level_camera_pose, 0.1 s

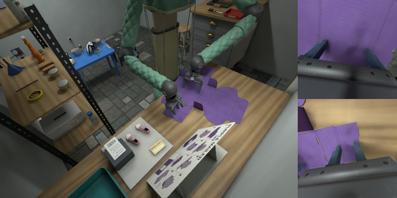R 70 800 570, 17 98 0, -58 11 -81, 36. L 208 844 787, -12 98 -17, -81 0 58, 109. Base. Camera 860, -10 76 65, 99 13 0
R518700393517598500442511419036 L552711447488598483419500558109 B500500500

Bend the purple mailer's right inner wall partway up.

R511708389517599500442511419036 L552714447488598483419500558110
